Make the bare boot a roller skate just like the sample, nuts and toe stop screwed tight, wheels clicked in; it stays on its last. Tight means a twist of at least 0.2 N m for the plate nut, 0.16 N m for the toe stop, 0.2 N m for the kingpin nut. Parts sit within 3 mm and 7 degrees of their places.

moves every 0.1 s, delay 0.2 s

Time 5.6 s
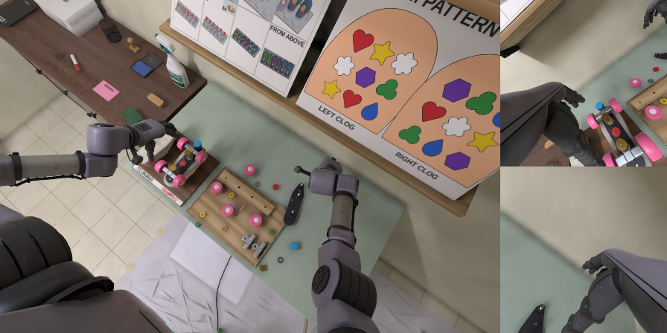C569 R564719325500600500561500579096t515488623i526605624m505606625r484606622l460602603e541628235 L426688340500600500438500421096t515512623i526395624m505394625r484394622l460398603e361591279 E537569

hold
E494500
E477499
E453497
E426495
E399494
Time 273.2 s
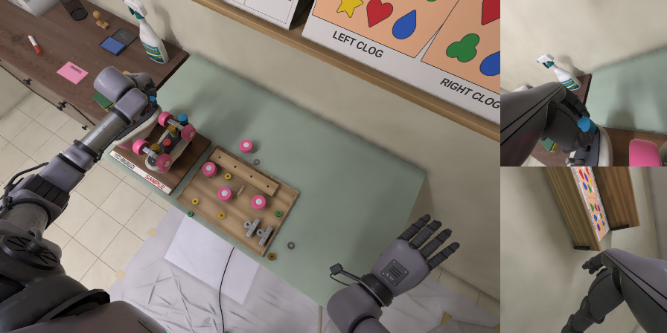C570 R591643259582544536518420557096t515488623i526605624m505606625r484606622l460602603e512647152 L415677380499600499488499401023t515473624i522436625m505435625r488459557l473461553e382622279 E533569

L498499501500534499500
L499499501500519499500r500499499l500499499
L499499501500506499500
L499499501
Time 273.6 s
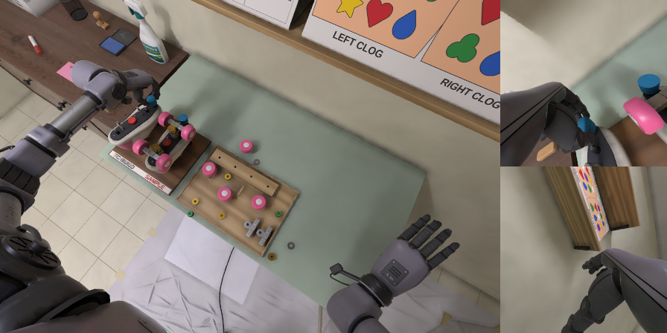C570 R591643259582544536518420557096t515488623i526605624m505606625r484606622l460602603e512647152 L415677379500600500438500422023t514473624i522437625m505435625r488458557l472461551e379614284 E533569

hold
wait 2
L500499501
L499499501
hold
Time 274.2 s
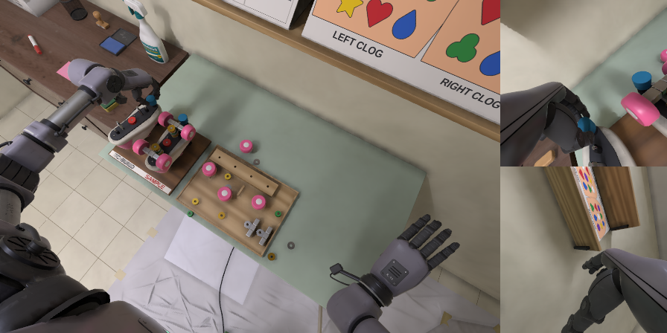C570 R591643259582544536518420557096t515488623i526605624m505606625r484606622l460602603e512647152 L415677380500600500436500423023t514473624i522437625m505435625r488458556l472460551e379614285 E533569

L500499501
hold
hold
L499499501500499500500t501486497i499507498m500507498
L499499502500496500500t501494499i500503499m500503499
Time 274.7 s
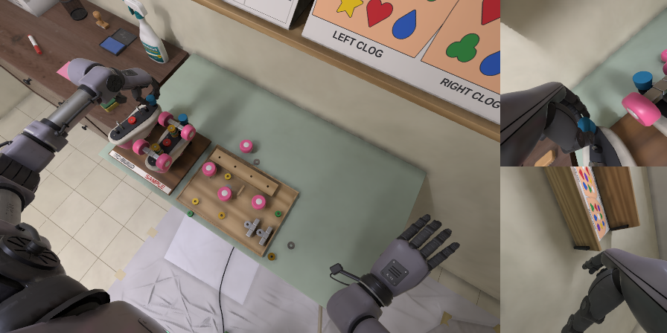C570 R591643259582544536518420557096t515488623i526605624m505606625r484606622l460602603e512647152 L415677380500600500437500423023t514473624i522437625m505435625r488458556l472460551e379614285 E533569

L499499501500484500500t500501500i500499500m500500499
L500498501500472500500m500499500
L500498500500464500500i500499500m500499500
L500499500500459501500t501500500i500499500
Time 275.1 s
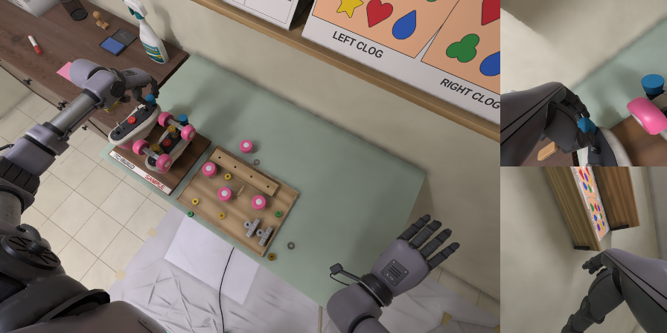C570 R591643259582544536518420557096t515488623i526605624m505606625r484606622l460602603e512647152 L414677380500600499456500410026t514475624i522435626m505433625r488458556l472460551e379616282 E533569

L500500500500453501500t500502500i500498500m500499499
L500500501500451500500t500505500i501494500m500497499r500501502l500501502
L499500501500450501500t500503500i501494500m500496499r500501505l500501504
L499500500499450501500r500503506l500501504
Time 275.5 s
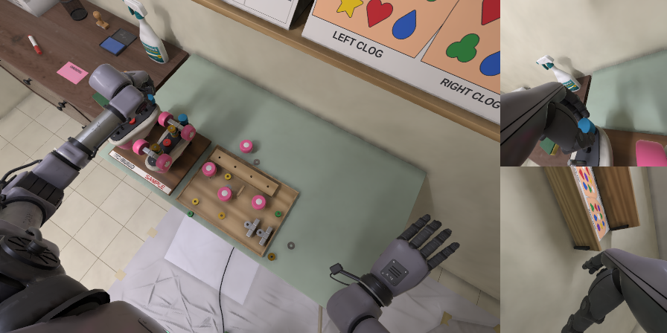C570 R591643259582544536518420557096t515488623i526605624m505606625r484606622l460602603e512647152 L414676381501600500522499402031t514477624i522432626m505430625r488458556l472460551e390628280 E533569

L500501500499450501500m500499500r500502506l500501505
L500501500499451502500r500501505l500501504
L500502499499450501500l500501504
L500502499499449501500r500499502
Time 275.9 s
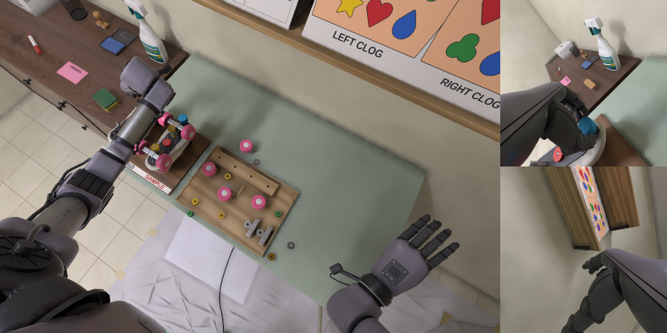C570 R591643259582544536518420557096t515488623i526605624m505606625r484606622l460602603e512647152 L413676381501600500582499443036t514478624i523428626m505428625r489460564l473462557e413635287 E533569

L500502499499451501500r500500501
L501502499499454501500r500500501
L501501499498471501500
L501500499498490501500
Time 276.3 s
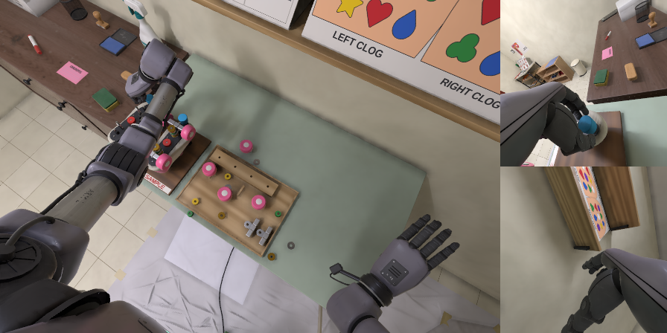C570 R591643259582544536518420557096t515488623i526605624m505606625r484606622l460602603e512647152 L413677381501600501599499514036t514478624i523428626m505428625r489460566l473462559e431627302 E533569

hold
hold
L500500500
hold
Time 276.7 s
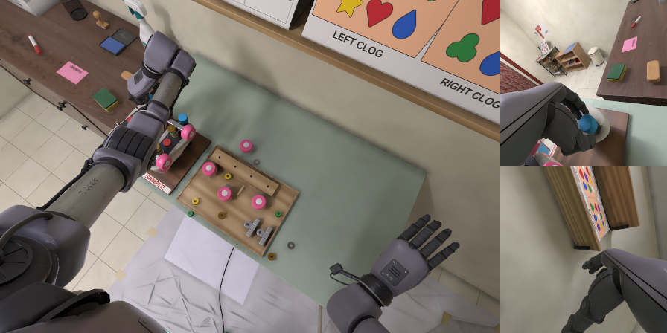C570 R591643259582544536518420557096t515488623i526605624m505606625r484606622l460602603e512647152 L414677381500600499597500523036t514478624i523428626m505428625r489460566l473462559e434624305 E533569

hold
L500501500
L500501500
hold
hold
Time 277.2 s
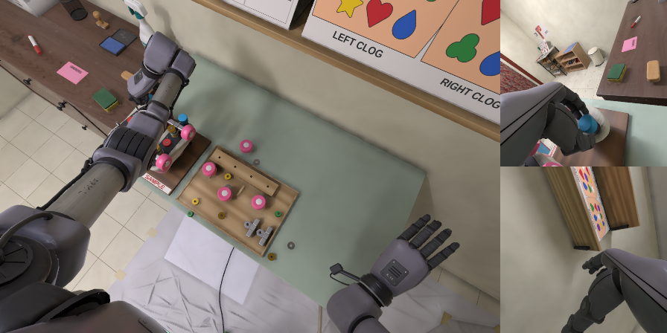C570 R591643259582544536518420557096t515488623i526605624m505606625r484606622l460602603e512647152 L413677381500600499597500523036t514478624i523428626m505428625r489460566l473462559e434624305 E533569

L500500499t501497500i500504499m500503500
Lt501495500i499506499m500504500
Li500505500m500504500
L500500500t500496500i500499500m500504500
Lt500497500i500498500m500504500
Lt500501500m500504500
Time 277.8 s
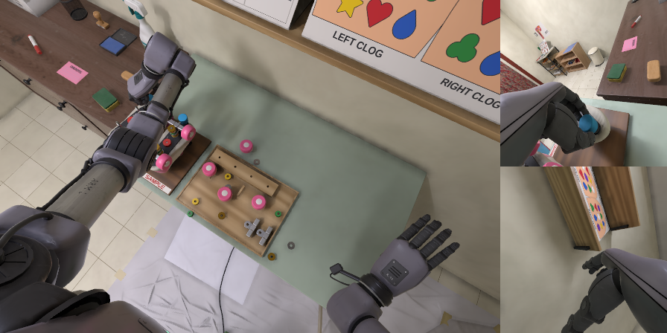C570 R591643259582544536518420557096t515488623i526605624m505606625r484606622l460602603e512647152 L413677380500600499597500523028t515474624i522432625m505432625r489460566l473462559e434624305 E533569

Lm500504500
L500500500501504500500t500498500i500501500m500501500
L500500501501521500500t500492499i500503500m500502499r500500498l500500499
L500501500501539500500t500490498i500504499m500503498r500500497l500500497
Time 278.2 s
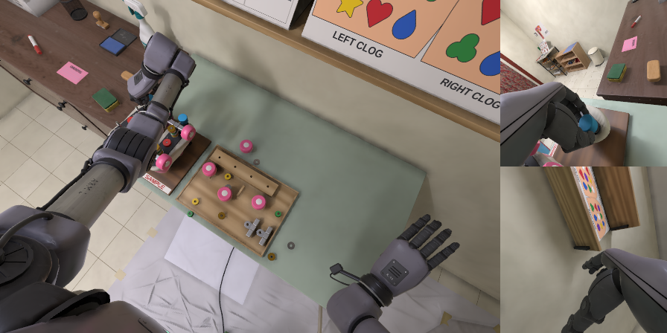C570 R591643259582544536518420557096t515488623i526605624m505606625r484606622l460602603e512647152 L413677380500600499597500522027t515474624i523430625m505435625r489460566l473462559e433625304 E533569

L500500500501547500500
L501500500500548500500t500493498i500506499m500503499r500500497
L501500501500549500500t501491498m500504499r500500497l500500498
L501499501501550499500i499507499l500500498
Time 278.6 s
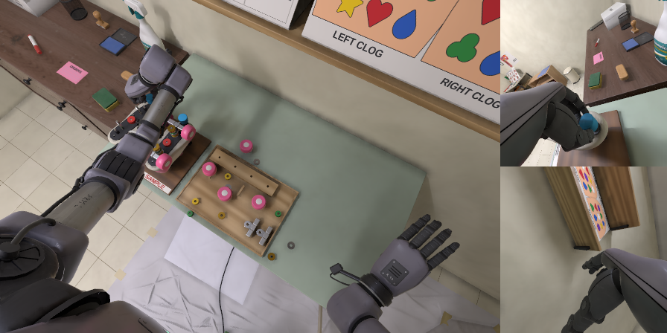C570 R591643258582544536518420557096t515488623i526605624m505606625r484606622l460602603e512647152 L413677380500600500594500465023t515470624i523430625m505435625r489460563l473462557e418635289 E533569

L501499501501548499500t502489496m500505498r500500497l500500498
L501499501500548499500t502487496i499508498m500506498l500499498
L501499501500549499500t502485496r500499497l500499498
L500498501501548499500t501484496i499509498m500506498l500499498
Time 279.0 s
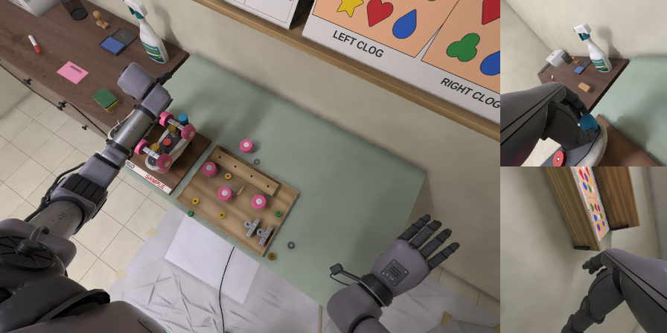C570 R591643259582544536518420557096t515488623i526605624m505606625r484606622l460602603e512647152 L414678380499600500545500410022t515470624i522431625m505436624r489460560l473462554e395632280 E533569

L500498500501546499500r500499498l500499498
L500498501500543499500
L499498502500539499500
L499498502500533499500t502484495r500498499l500499499
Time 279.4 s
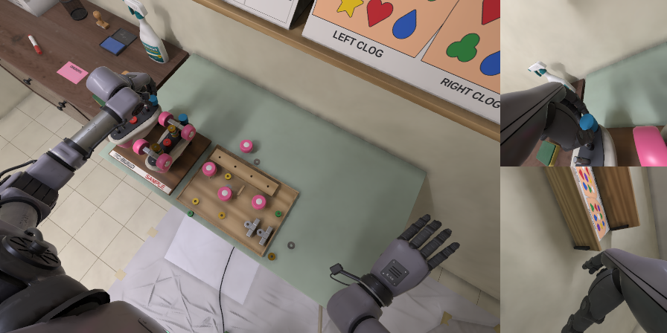C570 R591643259582544536518420557096t515488623i526605624m505606625r484606622l460602603e512647152 L414678380499600501474500403021t515470624i522431625m505437624r488459557l472461552e380619280 E533569

L499499501500520499500
hold
hold
Lt501490497i499507498m500503499
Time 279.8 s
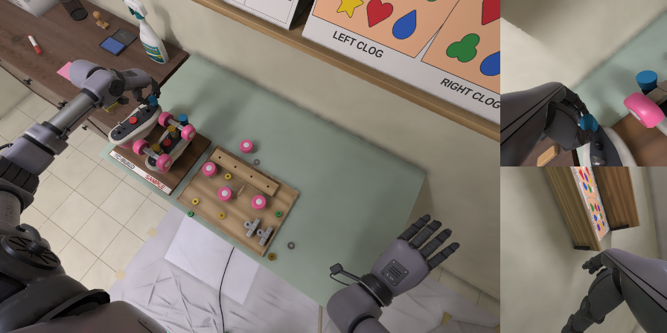C570 R591643259582544536518420557096t515488623i526605624m505606625r484606622l460602603e512647152 L414677380499600501438500421021t515470624i522431625m505437624r488457556l472460551e378614284 E533569

Lt501492498i500505499m500502499
L501499501500499499500t500497500i500502500m500501500
L501499501500496499500t500499500i500499500m500499500
L502499501500484500500t500500499
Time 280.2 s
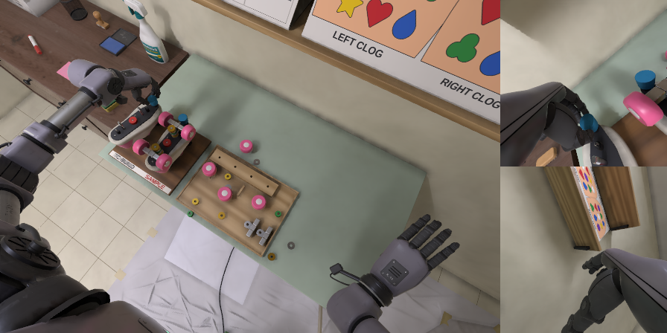C570 R591643259582544536518420557096t515488623i526605624m505606625r484606622l460602603e512647152 L414677380500600501439501421023t515471624i522431625m505436625r488457556l472460551e378614284 E533569

L503499501500471500500t500500499i500499500m500499500
L503499500500462500500i500498500m500499500
L502498501500458500500t501501500i500496500m500497500
L501498502500455500500t501504500i500496500m500494500r500501503l500501502
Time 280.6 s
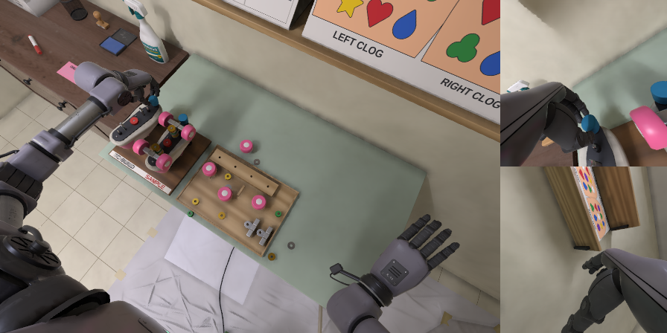C570 R591643258582544536518420557096t515488623i526605624m505606625r484606622l460602603e512647152 L415677380500600500474500404027t514474624i523430626m505435625r488457556l472460551e380620280 E533569

L500499502500451500500t501505500i500498500m500494500r500502506l501502505
L500500501500451501500i500501500r500503507l501502506
L501500501500451501500t502501500r500502506l500502505
L501501501500451501500r500501504l500501504
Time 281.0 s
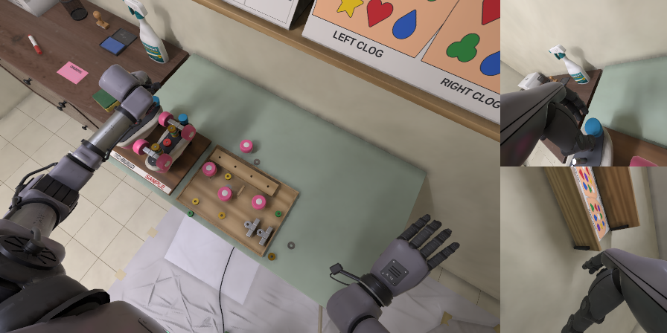C570 R591643259582544536518420557096t515488623i526605624m505606625r484606622l460602603e512647152 L414676381501600500542500409038t514480624i523426625m505429625r489459561l473462555e396632280 E533569

L500501501499450501500t502498500i500501500r500500503
L500501500499451501500t502498500
L500502499499450501500t501498500l500500501
L500503499499451501500t500499500
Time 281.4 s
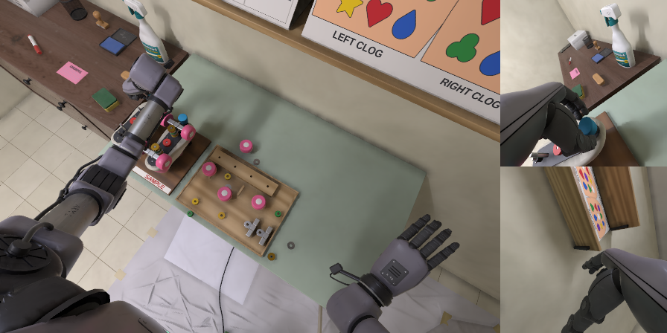C570 R591643259582544536518420557096t515488623i526605624m505606625r484606622l460602603e512647152 L414676381501600501593499462036t516480624i523428625m505429625r489460566l473463559e419635291 E533569

L500502499499454501500t499499500
L500500499499471501500
L500500499499490501500
hold
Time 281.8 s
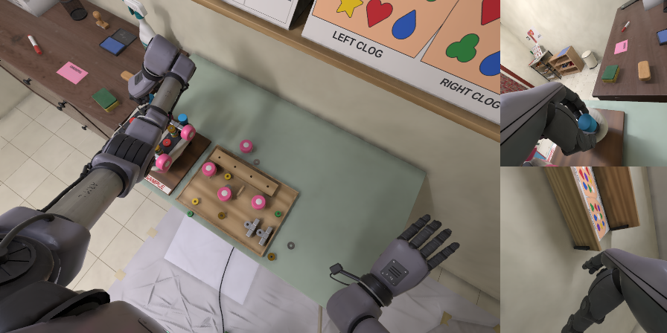C570 R591643259582544536518420557096t515488623i526605624m505606625r484606622l460602603e512647152 L414677381501600501598499522035t515478624i523428625m505429625r489460566l473463559e433625304 E533569

hold
hold
hold
Lt500497500i500504500m500502501
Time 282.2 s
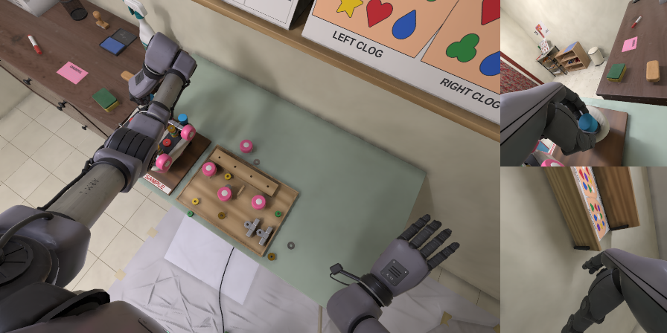C570 R591643259582544536518420557096t515488623i526605624m505606625r484606622l460602603e512647152 L414677381500600500597500524035t515478624i523428625m505429625r489460566l473463559e434624305 E533569

Lt500495500i500505500m500504501
Li499505500m500504500
Lt500496500i499506500m500506500
Lt500496500i500501500m500506500
Lt500501500m500505500
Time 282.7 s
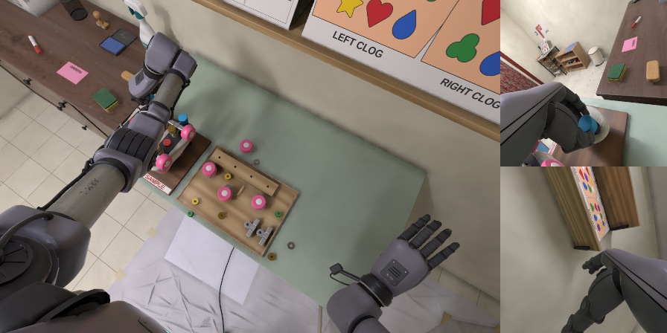C570 R591643259582544536518420557096t515488623i526605624m505606625r484606622l460602603e512647152 L414677381500600500597500524026t515474624i522433626m505433625r489460566l473463559e434624305 E533569

L500500500500511500500t500497499i500504499m500501499
L500500501500531499500t501491498i499508498m500503498r500500498l500500499
L500501501500545499500t501486497i499509498m500505498r500500497l500500497
L500500501501550500500m500505498
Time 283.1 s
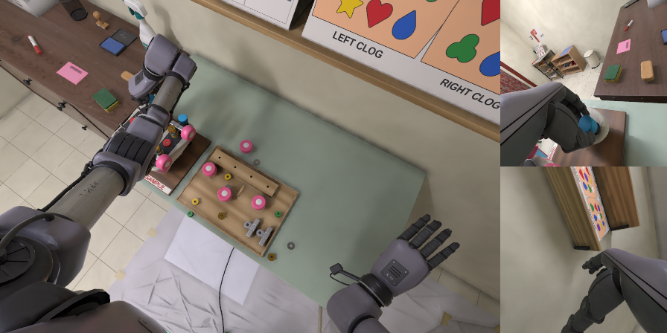C569 R590642260582544537518420557096t515488623i526605624m505606625r484606622l460602603e512646152 L412676381501600500600499504025t515474624i522434626m505435625r489460566l473463559e429627300 E533569

L501500501501549500500t501486497i499509498m500506498r500500497
L501499500501549500500t501485496i499510497m500507497r500500497l500500498
L501499500501548500500t502483495i499511497l500500498
L501499501501549499500m500507497r500500497l500500498
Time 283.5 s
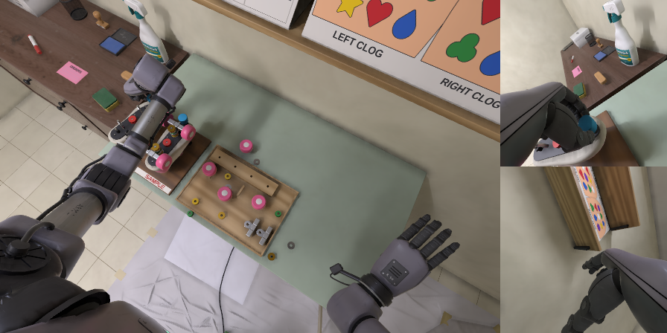C570 R591643259582544536518420557096t515488623i526605624m505606625r484606622l460602603e512647152 L414677381500600500575500434023t515473624i522434626m505436625r489460561l473463556e411636285 E533569

L500499501500549499500l500500498
L500499501500549499500r500499497l500499498
L500499501500547498500
L500499501501545498500
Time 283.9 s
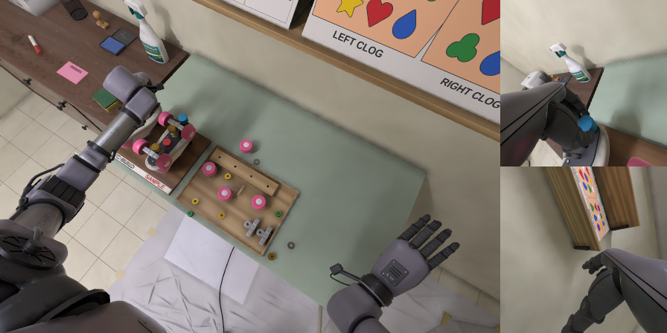C570 R591643259582544536518420557096t515488623i526605624m505606625r484606622l460602603e512647152 L415678380499600500509500400023t515473624i522434626m505436625r489460558l473462554e389628279 E533569

L499498501501541499500r500499499l500499498
L499498501500538499500
L499498502500527499500
L499498502500512499500r500499499l500499499
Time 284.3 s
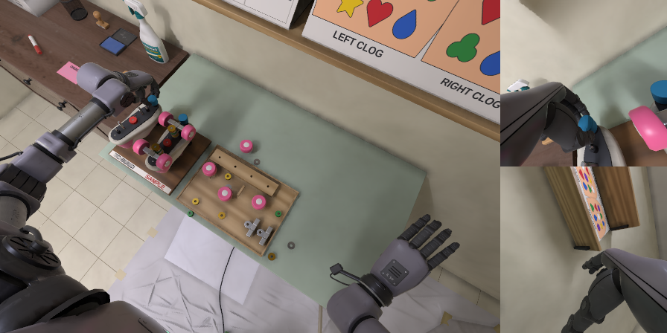C570 R591643259582544536518420557096t515488623i526605624m505606625r484606622l460602603e512647152 L415678380499600500448500415022t515473624i522434626m505437625r488458557l473461552e379616283 E533569

hold
L500500501500500499500t501488497i499508498m500503499
hold
Lt501487497m500504499
